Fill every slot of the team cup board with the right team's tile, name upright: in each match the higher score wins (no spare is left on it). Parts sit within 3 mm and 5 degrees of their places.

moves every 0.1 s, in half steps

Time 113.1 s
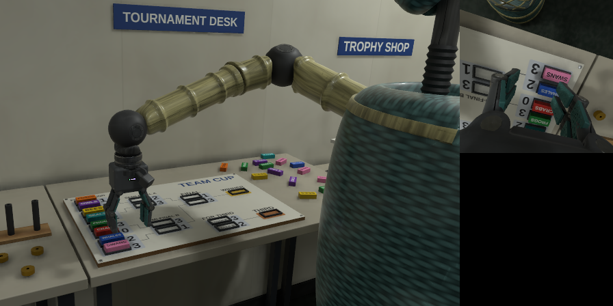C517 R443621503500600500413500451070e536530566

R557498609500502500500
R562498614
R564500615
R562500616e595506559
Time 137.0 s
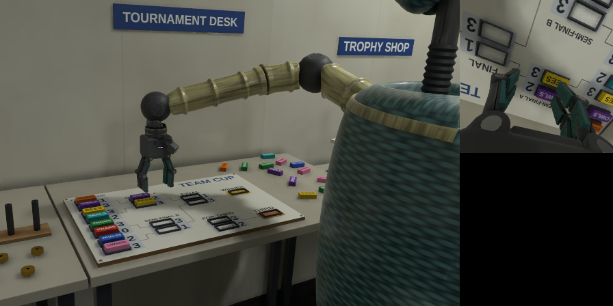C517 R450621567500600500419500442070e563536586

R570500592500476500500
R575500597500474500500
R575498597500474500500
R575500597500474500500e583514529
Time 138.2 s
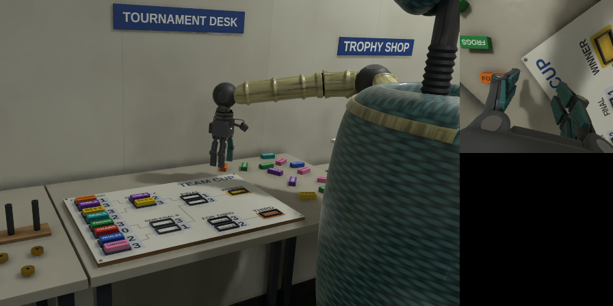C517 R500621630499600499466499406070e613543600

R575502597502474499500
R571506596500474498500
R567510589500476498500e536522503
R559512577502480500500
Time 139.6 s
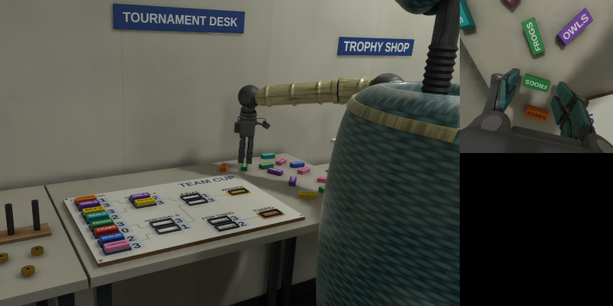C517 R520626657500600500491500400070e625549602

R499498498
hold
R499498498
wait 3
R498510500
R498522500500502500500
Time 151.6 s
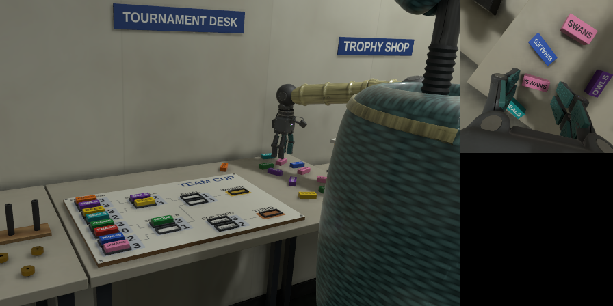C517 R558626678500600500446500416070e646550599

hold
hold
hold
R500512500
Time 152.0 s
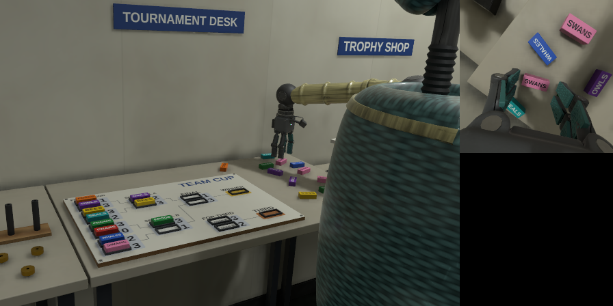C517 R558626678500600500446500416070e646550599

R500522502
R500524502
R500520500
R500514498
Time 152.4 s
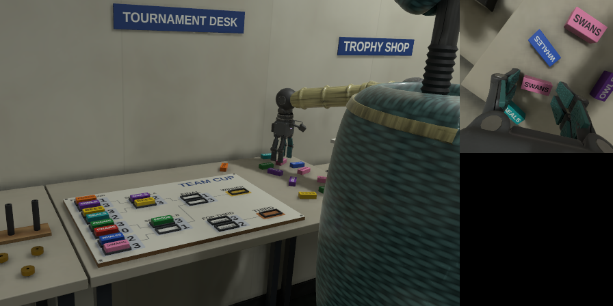C517 R558631678500600500446500416070e645551599

R499508498
R499504498
hold
hold
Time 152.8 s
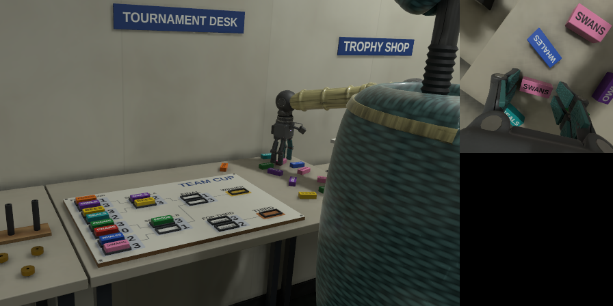C517 R558632678500600500446500416070e645552599

R500498500500500500474
hold
hold
hold
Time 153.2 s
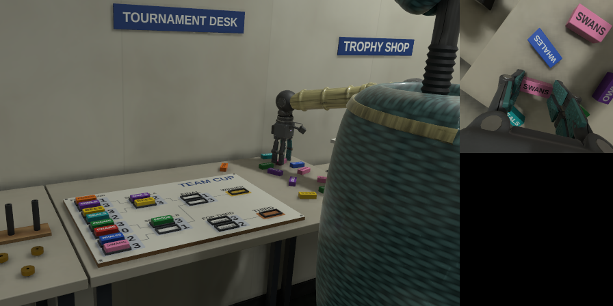C517 R558632678500600500446500416055e645552599

hold
R499498498
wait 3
R500486500
R499474498
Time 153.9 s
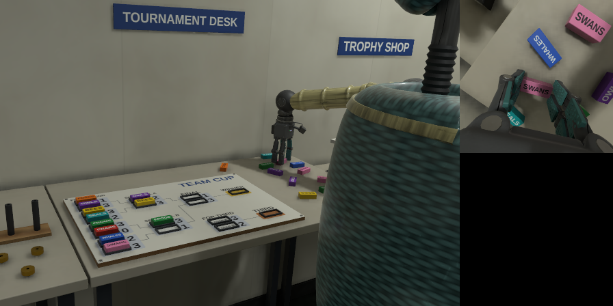C517 R558632678500600500446500416055e645552599

R496458493500498500500
R492450484500492500500
R479448462500482500500
R465456440500472500500
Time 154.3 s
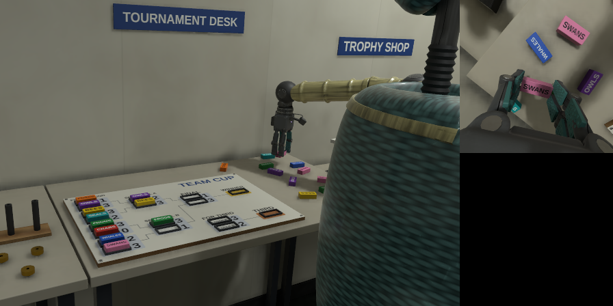C517 R556622674499600500452500412055e647548598

R449472415500462498500
R439486396498452500500
R434496385498446500500e498494500
R432498382498446500500e491500502
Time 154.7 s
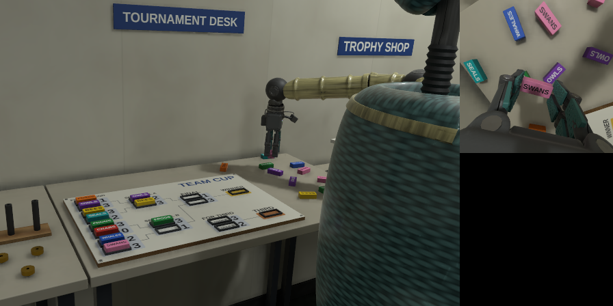C517 R543618654500600501484501401055e648545598

R432500382498446500500
R430500384498444500500
R430498382498444501500
R430498382498444501500
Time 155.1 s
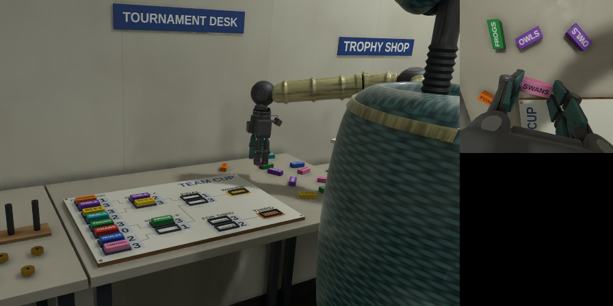C517 R530618632500600501521501402055e643543599

R430500382498446500500e453496507
R430500382498446500500
R432502382498444500500
R432498382500444500500
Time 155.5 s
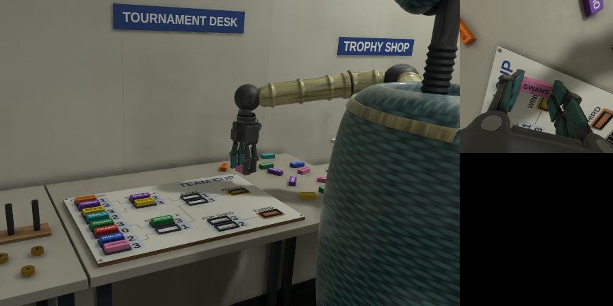C517 R514618604500600500563500422055e632541600

R430498382500446502500
R430500384498446501500e423498502
R432500384498444500500e416502500
R432500384500446500500
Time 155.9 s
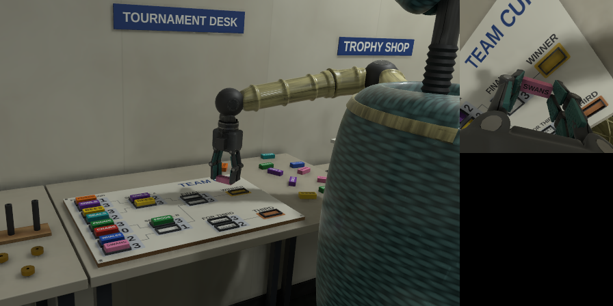C517 R499618578500600500589500454055e614539600

R432500382500446500500
R432498382498446500500
R432500384498446500500e401504484
R434500385500446502500
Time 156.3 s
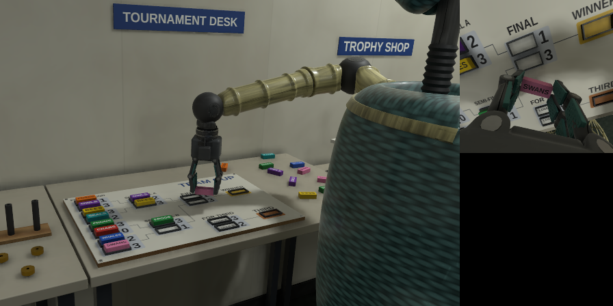C517 R484618553501600500600499494055e593538597

R434504385500444502500
R434504385500446500500
R438510394500450500500
R447512408498456501500e416516467
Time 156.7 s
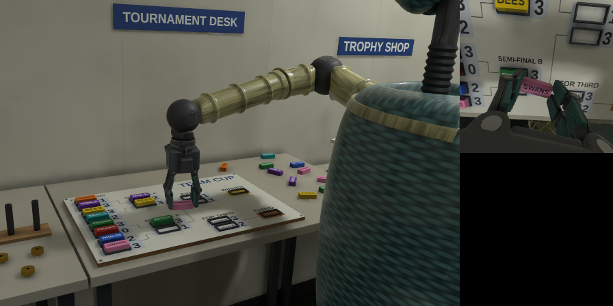C517 R470619529501600501594499534055e570538589

R461512433498468501500e438518474
R476514457500480502500e463514485
R489512479
R497510495500498500500
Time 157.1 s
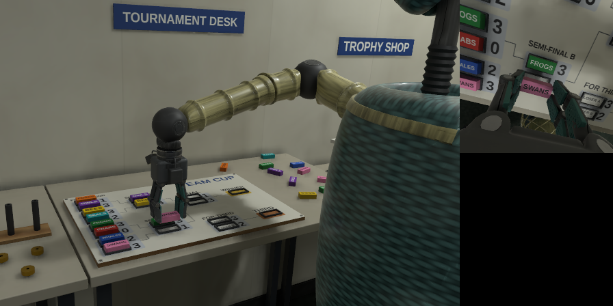C517 R463622518500600500587500549055e560541585

R498506500
R500504500
hold
hold
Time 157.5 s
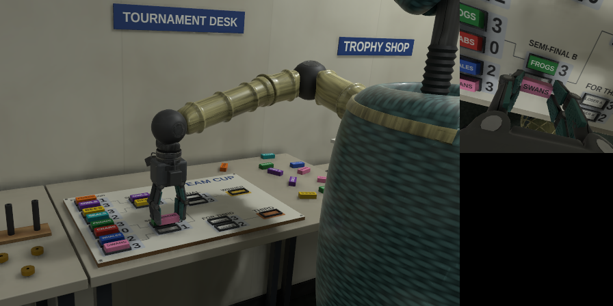C517 R463623518500600500587500549055e559542585

hold
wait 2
R502500500
hold
hold
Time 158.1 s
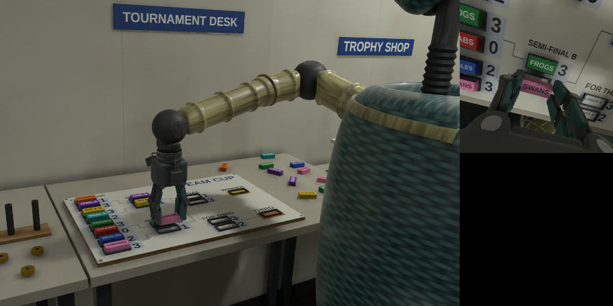C517 R464624518500600500587500549055e560542585

R500500500
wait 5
R500510500
R500522498
R499526498
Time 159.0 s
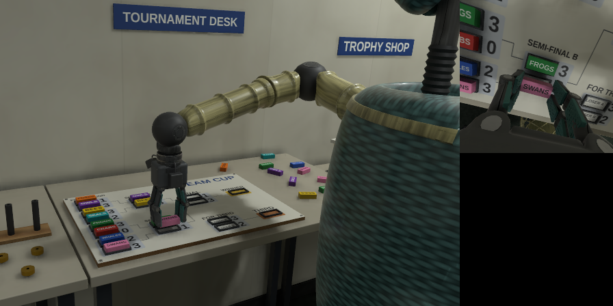C517 R464626518500600500587500549055e559543585

R499522498
R500514500
R500508500
hold
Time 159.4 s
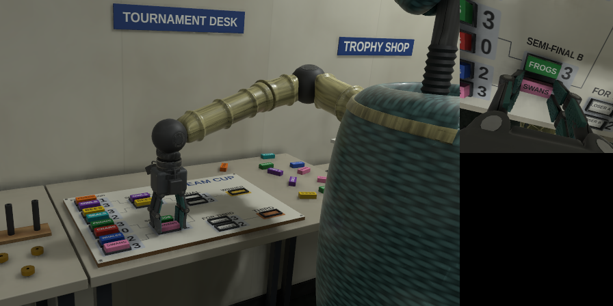C517 R464629518500600500587500549055e559545585

hold
R500502500500500500515
hold
hold
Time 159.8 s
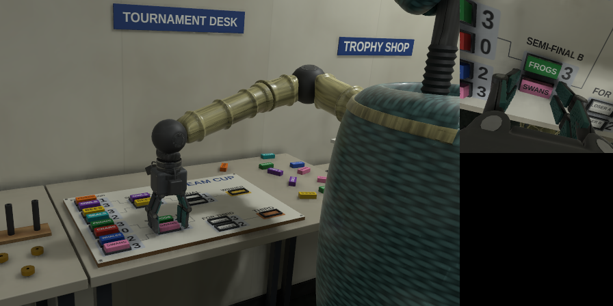C517 R464630518500600500587500549068e559545585

hold
hold
hold
R500490498
R500480498
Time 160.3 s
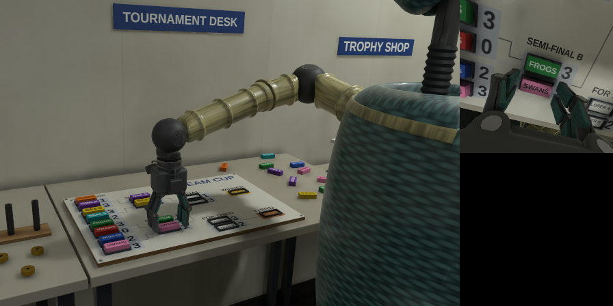C517 R464628518500600500587500549070e559544585

R502470500
R507466506
R523470516500502500500
R542478529500504500500
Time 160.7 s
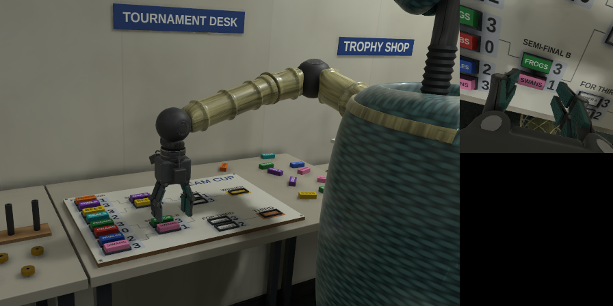C517 R467622520500600500587500548070e562540586

R565488545500508500500e574494533
R582498560500510500500e597502541
R594502569500510500500e610504540
R600500570500510500500e619502536
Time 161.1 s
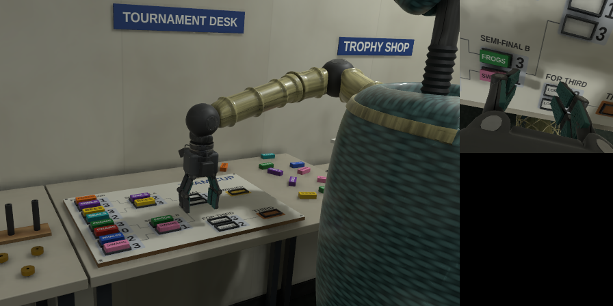C517 R485621534499600500591501542070e582540594

R602498571500512498500e624500531
R602498571500512498500e630504526
R602500571500512498500
R602500571500512498500
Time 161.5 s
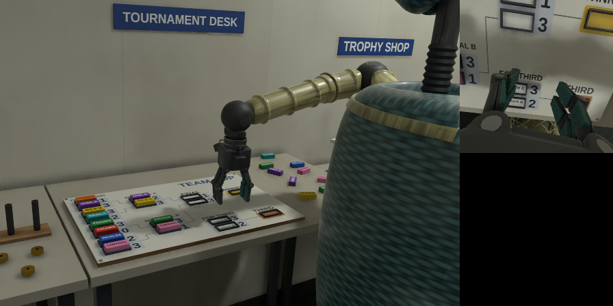C517 R508621549499600500594501534070e610541600

R602500571499512498500
R601500573500512498500e635516496
R601498573500510498500e634522490
R601500573500510498500e632524483
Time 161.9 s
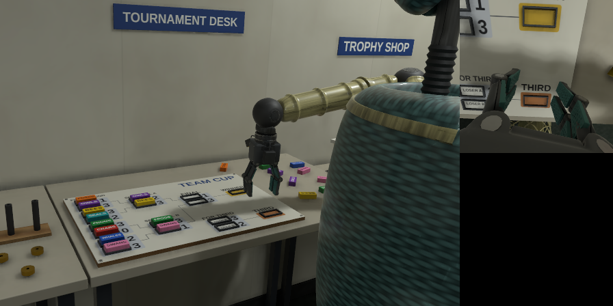C517 R530621564499600500597501526070e640544599

R600500572500512498500
R600500572500512498500
R601502573500512498500
R600504570500512498500
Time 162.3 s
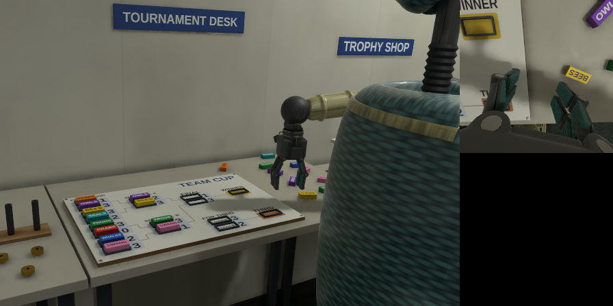C517 R552622580499600500599501517070e668549592

R593508564500510498500e601532457
R581510557502510499500e582534461
R557514543
R536514530500504498500
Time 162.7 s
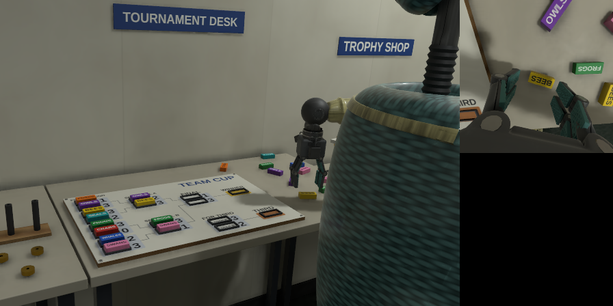C517 R568624590499600500599501511070e686555584

R517512515
R505508503
R500506498
hold
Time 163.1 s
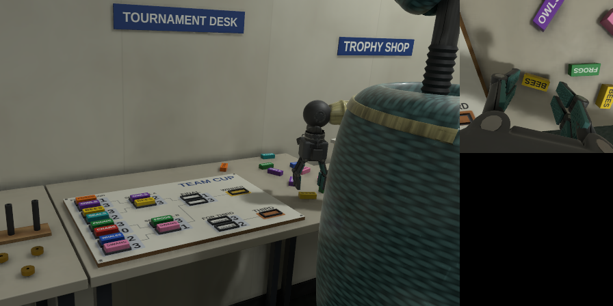C517 R570626592500600500599500511070e688556583

R498500500
hold
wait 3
R499512498500502500500
R499524498
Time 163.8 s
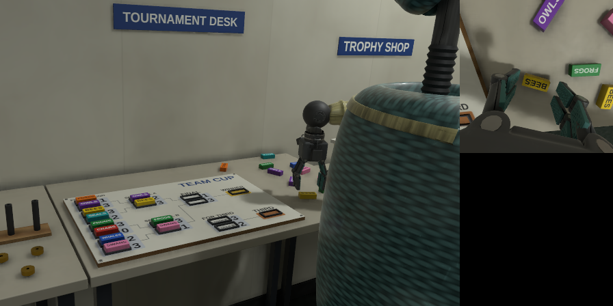C517 R569627592500600500599500510070e688556583

R498526500500502500500
R498520500
R500514498
R500510498
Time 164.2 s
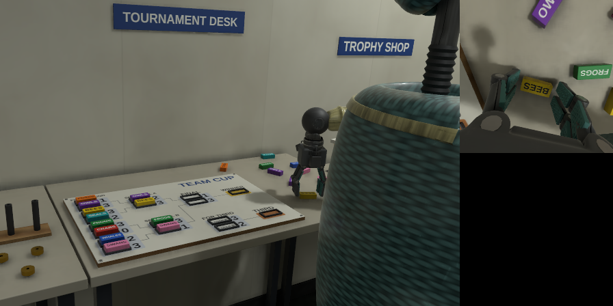C517 R569632591500600500600500509070e687557583

hold
hold
R498498500502500500474
hold
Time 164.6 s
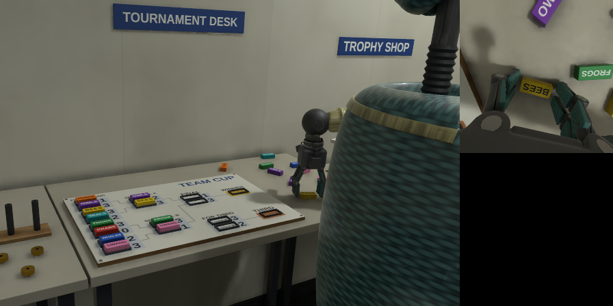C517 R569633592500600500600500509070e687557583

R500500500500500500500
hold
hold
R499500498
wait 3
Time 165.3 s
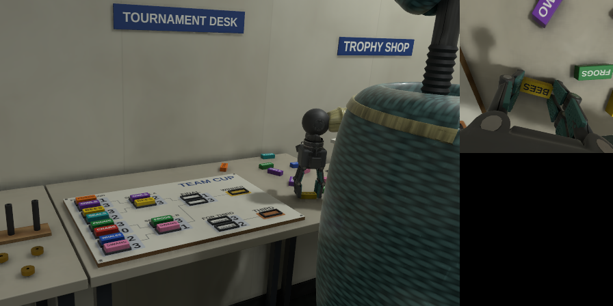C517 R569633591500600500600500509055e687557583

R500488500
R500476500
R494460499500504500500
R486450497500510500500
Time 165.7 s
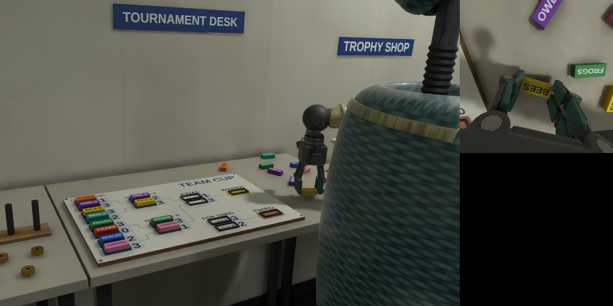C517 R569628592500600500600500508055e688556583

R469448492500526500500
R447456489500542500500
R425472486498560500500
R412486482500572500500e412476540
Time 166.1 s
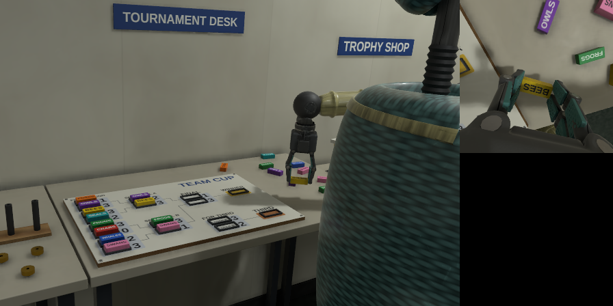C517 R558619589500600500598500478055e677550588

R404496480500578500500
R402500480500580502500
R402500480500582502500
R400498479500582502500
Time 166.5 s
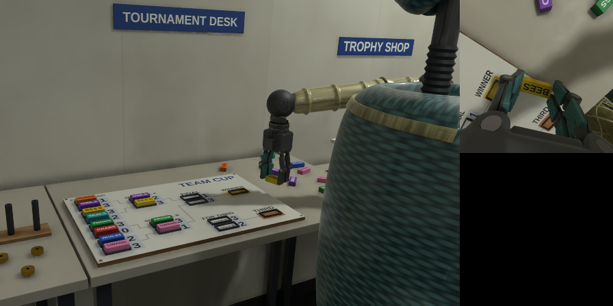C517 R537618586501600500568499426055e655545596

R400498479500582502500e400482521
R400500479501584502500e397486516
R402500480502584500500e396486511
R402500480500582500500
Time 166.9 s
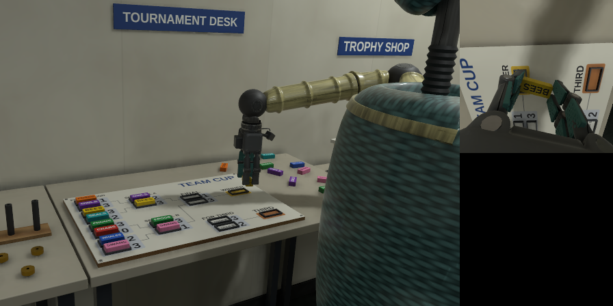C517 R516618581501600500512500401055e632541600

R402500480500582502500
R402500482501582502500
R402500482501582502500
R402504480500580502500e402494490
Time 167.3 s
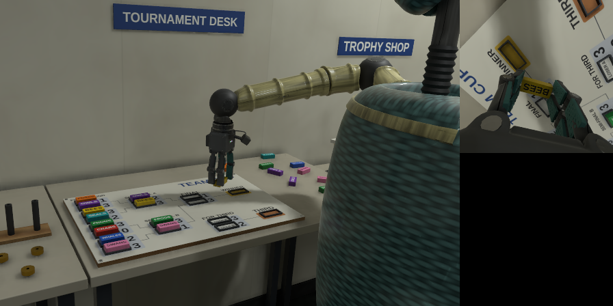C517 R494618577501600500452500412055e609537599

R410508482500574502500e410500488
R421512485500566502500e421500487
R443514490501550502500e443504490
R465516493502532500500e465504493
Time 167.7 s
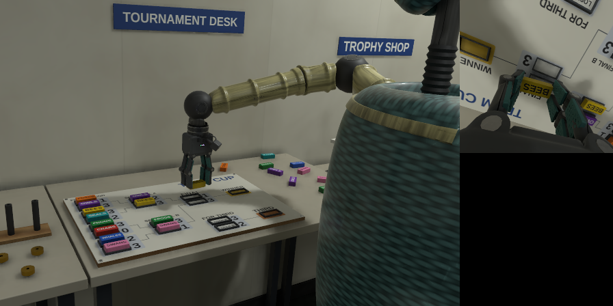C517 R477621574500600500417500445055e592537596

R484514498500516500500
R496510499
R500504500
R500502500
